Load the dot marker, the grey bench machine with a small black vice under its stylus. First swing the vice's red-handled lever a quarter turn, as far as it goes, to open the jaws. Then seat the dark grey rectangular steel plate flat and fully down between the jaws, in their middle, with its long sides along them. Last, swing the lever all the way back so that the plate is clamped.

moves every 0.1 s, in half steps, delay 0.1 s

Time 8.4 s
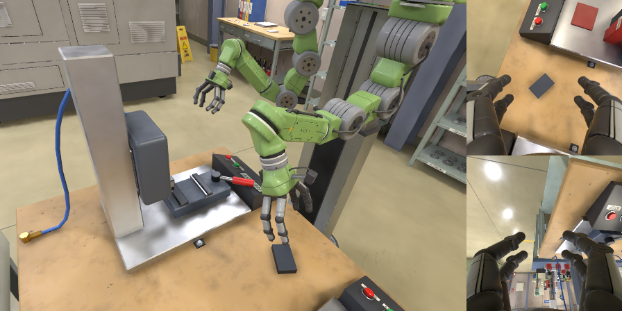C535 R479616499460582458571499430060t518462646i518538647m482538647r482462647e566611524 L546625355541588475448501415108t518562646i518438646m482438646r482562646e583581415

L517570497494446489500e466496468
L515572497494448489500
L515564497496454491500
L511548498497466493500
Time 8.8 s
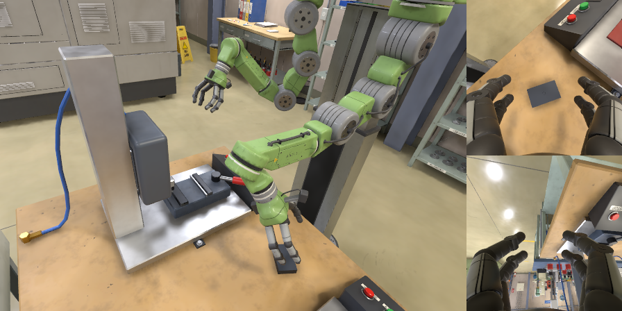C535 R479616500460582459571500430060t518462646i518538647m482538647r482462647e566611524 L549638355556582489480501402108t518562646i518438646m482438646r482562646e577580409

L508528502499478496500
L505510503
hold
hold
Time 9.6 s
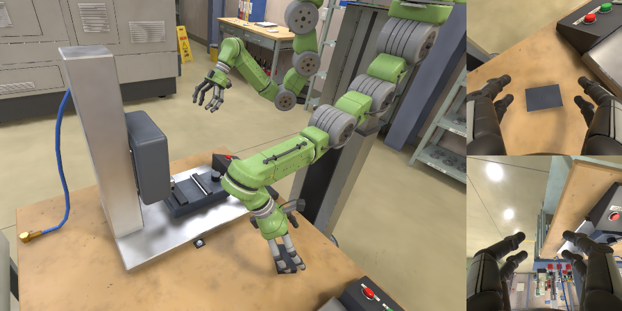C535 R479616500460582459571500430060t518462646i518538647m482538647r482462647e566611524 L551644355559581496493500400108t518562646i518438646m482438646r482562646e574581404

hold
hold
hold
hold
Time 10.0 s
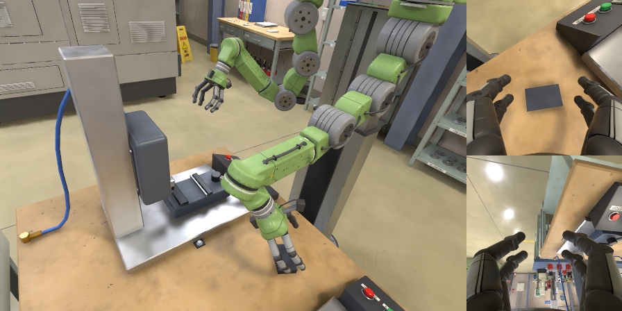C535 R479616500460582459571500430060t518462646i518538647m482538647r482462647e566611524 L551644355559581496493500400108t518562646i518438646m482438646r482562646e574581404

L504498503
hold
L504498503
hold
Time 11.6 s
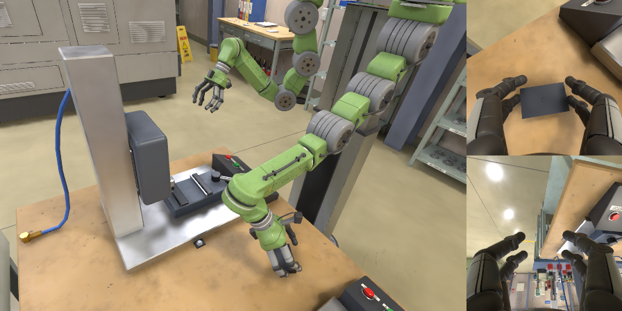C535 R479616500460582459571500430060t518462646i518538647m482538647r482462647e566611524 L552654355559581496494500400055t518537647i518466646m482452647r482547646e574585404

Lt500491498i500520495m500523498r500476498
Lt500483496i500531490m500537493r500463493
Lt500481495i500527489m500540491r500459491
Lt500491497i500513495m500536492r500463492
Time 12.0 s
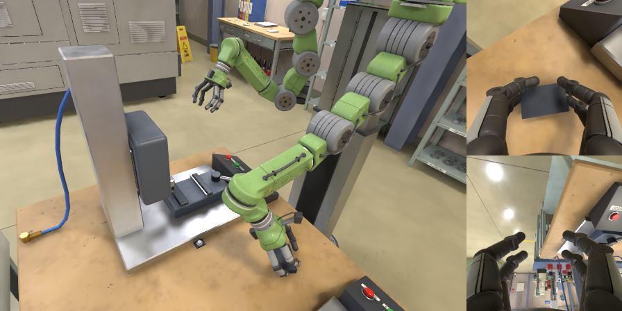C535 R479616500460582459571500430060t518462646i518538647m482538647r482462647e566611524 L552654355559581496494500400010t518520643i518494638m482454647r482545646e574585404

Lt500513504i500473509m500514500r500487500
Lm500516500r500485500
Lm500519499r500482499
Li500490501m500522498r500479499
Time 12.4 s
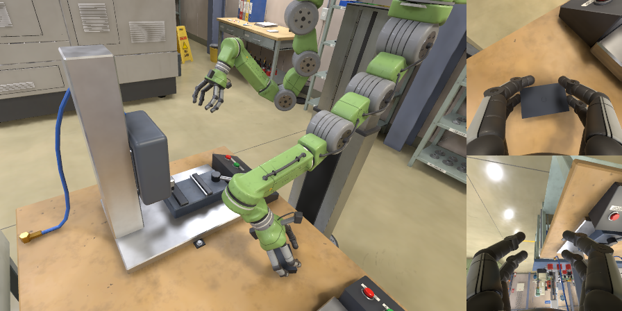C535 R479616500460582459571500430060t518462646i518538647m482538647r482462647e566611524 L552654355559581496493500400045t518532647i518471647m482454647r482546647e574585404

Lm500524498r500476498
Lm500527497r500474498
Lm500529496r500472497
L502488500500502500500m500531495r500470496
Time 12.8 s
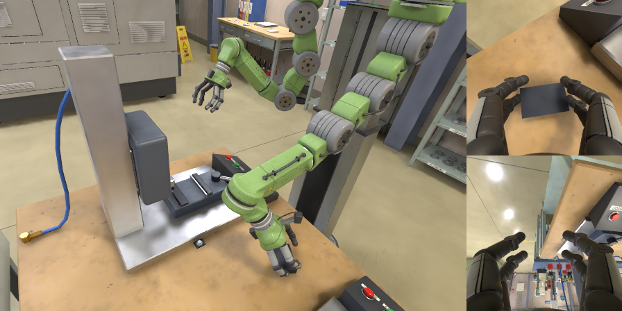C535 R479616500460582459571500430060t518462646i518538647m482538647r482462647e566611524 L552654355559581496493500400050t518533647i518467646m482454647r482546647e574585404

L502462500500506500500m500533495r500467495
L500430500500514502500m500536494r500465494
L497408505500520500500m500538493r500463493
Re498502500 L489406512500530500500m500540491r500461492e507458526
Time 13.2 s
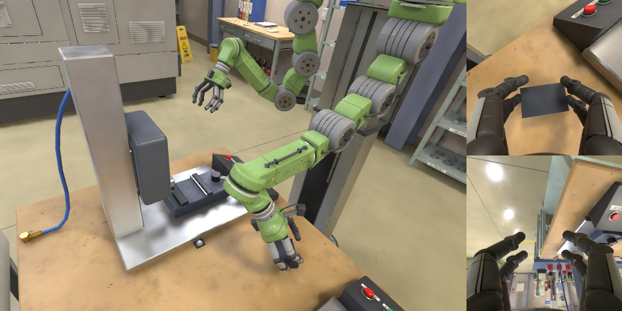C535 R478616499460582459571500430060t518462646i518538647m482538647r482462647e566611524 L551645354558581492486500401050t518533647i518467646m482454647r482545647e576584406

L473422521500544500500m500542490r500459491
L461448529500552498500m500544489r500457490
L455472531500556498500m500545487r500455488
L453484531498556500500m500547486r500453487
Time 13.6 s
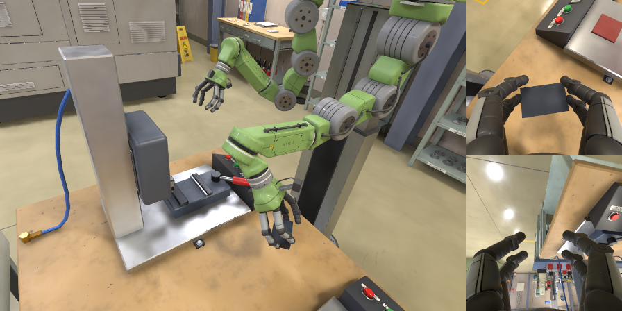C535 R479616500460582459571500430060t518462646i518538647m482538647r482462647e566611524 L544631359551581471450500413050t518533647i518467646m482455647r482545647e578580417

L454492533500556500500m500549486r500452486
L456494534500554500500m500549485r500451485
L457494532500554500500
R504498503 L457494532500556500500
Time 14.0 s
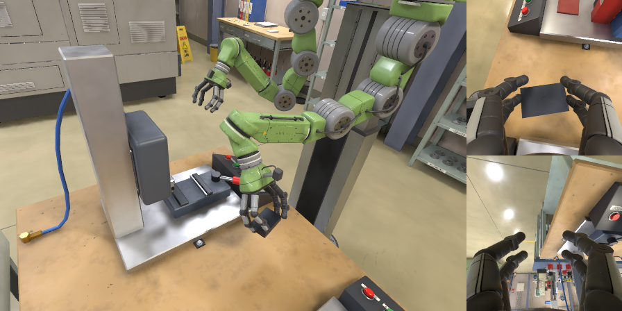C535 R479616500460582459571500430060t518462646i518538647m482538647r482462647e566611524 L533630365535581453419500441050t518533647i518467646m482455647r482545647e582585425

L457494532500556502500
L457496532500556502500
L457496532500556500500
L457494532500556500500
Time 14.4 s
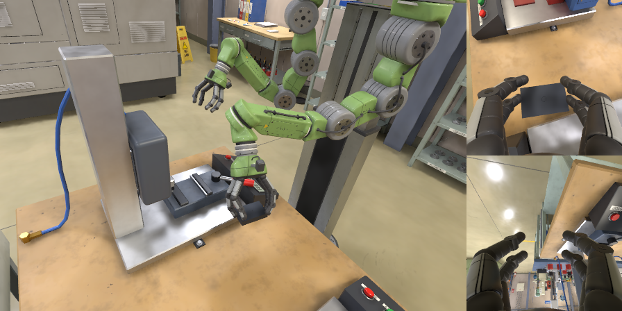C535 R479616500460582459571500430060t518462646i518538647m482538647r482462647e566611524 L522630371513581442402501479050t518533647i518467646m482455647r482545647e587589431

L457494530502556502500
L457494530502556502500
L459494528500556502500
L457494528500556500500
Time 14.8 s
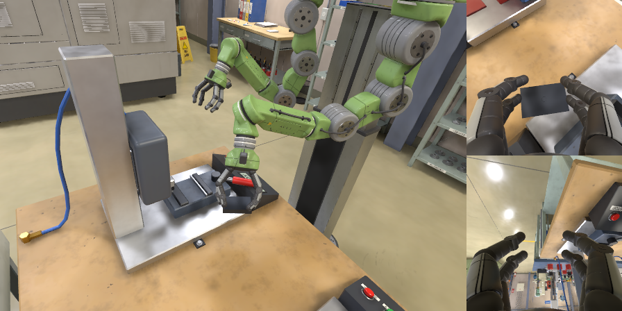C535 R479616500460582459571500430060t518462646i518538647m482538647r482462647e565611524 L513630377491581442401500516050t518533647i518467646m482455647r482545647e591592434

L457494530502556500500
L455494529502556502500
L453494529500556502500
L450496534500556500500
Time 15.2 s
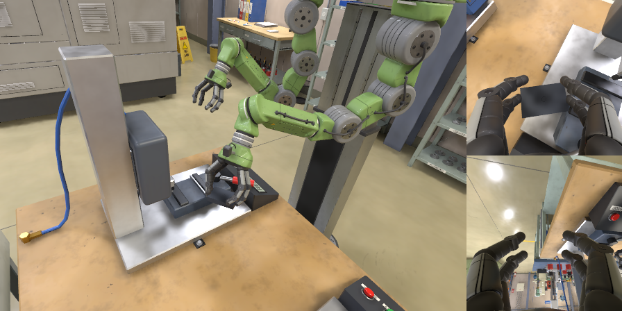C535 R479616500460582459571500430060t518462646i518538647m482538647r482462647e565611524 L502629383468581450416501554050t518533647i518467646m482455647r482545647e594593435

L440498541502556500500
L431500547502552502500
L423500553502544502500
L428502552502534500500
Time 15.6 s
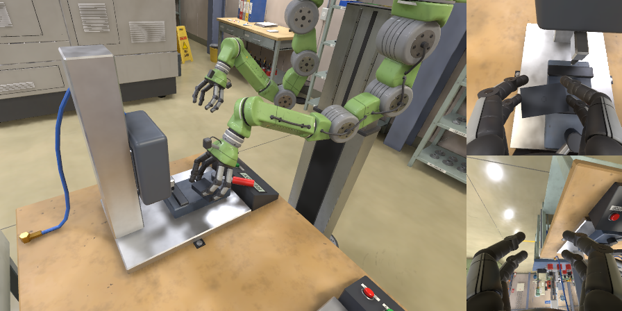C535 R479616500460582459571500430060t518462646i518538647m482538647r482462647e565611524 L485630394451581468446501584050t518533647i518467646m482455647r482545647e589593434

L442500543502526500500
L463498529502516500500
L487496514
L501496504502502500500
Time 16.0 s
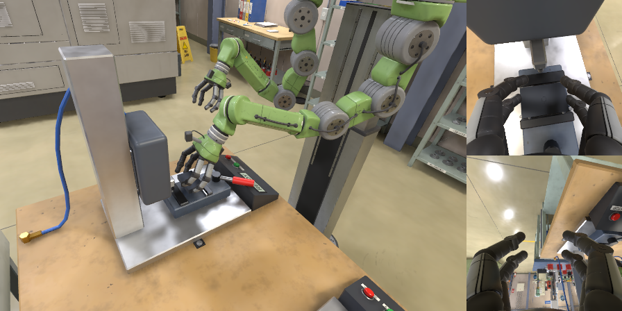C535 R478616500460582459571500430060t518462646i518538647m482538647r482462647e566611524 L475631401447581475457500590050t518533647i518467646m482455647r482545647e583591434

hold
hold
hold
hold
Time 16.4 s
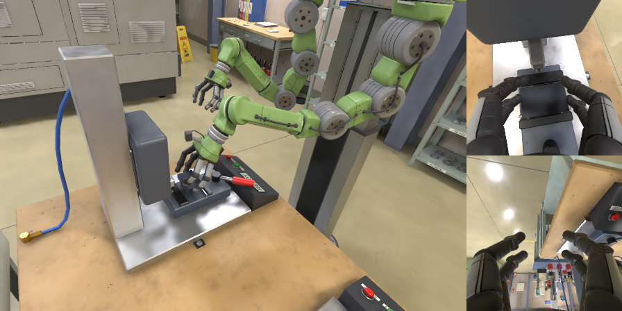C535 R479616500460582459571500430060t518462646i518538647m482538647r482462647e566611524 L475631401447581475458500591050t518533647i518467646m482455647r482545647e583591434

hold
hold
hold
hold
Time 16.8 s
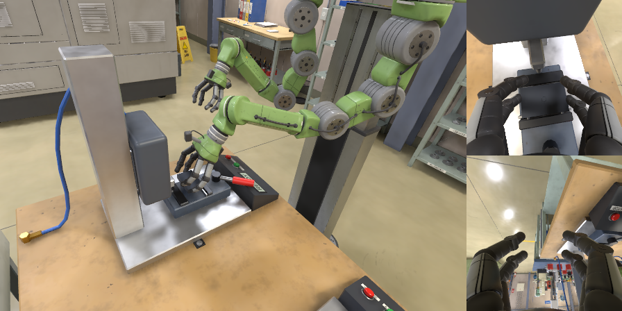C535 R478616500460582459571500430060t518462646i518538647m482538647r482462647e566611524 L475631401447581475458500591050t518533647i518467646m482455647r482545647e583591434

hold
L501508496500498500500
L499520494500496500500
L499522496
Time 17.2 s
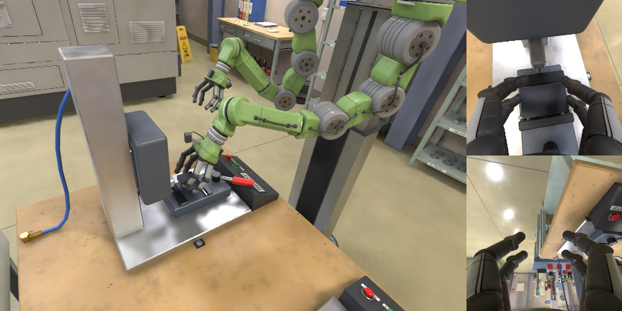C535 R479616500460582459571500430060t518462646i518538647m482538647r482462647e566611524 L475633400447581475457500590050t518533647i518467646m482455647r482545647e583591434

L502516500
L504514501
L506512501
L504506501
